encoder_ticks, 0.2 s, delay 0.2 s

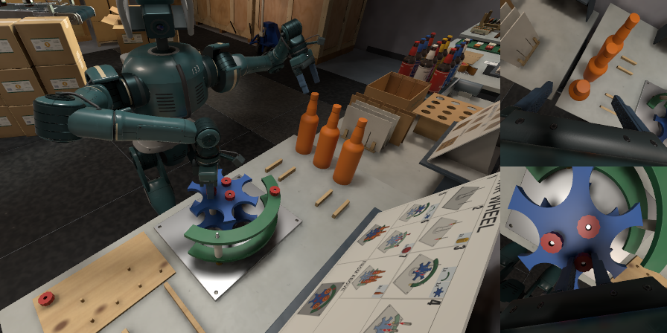R joints 112 28 -113 105 -74 74 15, 428 -90 146, -1 0 -100, 82 -57 -1, 29. L joints 140 105 -97 132 -95 107 43, 313 453 303, 50 18 -85, 35 -94 0, 110. Torso joints 368. Base. Camera 919 -362 724, -57 49 -65, 63 78 3
3319,2363,764,3237,1211,2891,2221,29,3646,3244,945,3551,966,3271,2536,110,368,0,0,2048

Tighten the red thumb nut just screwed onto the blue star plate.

3359,2343,712,3234,1246,2855,2786,0,3645,3243,945,3550,966,3270,2536,110,368,0,0,2048
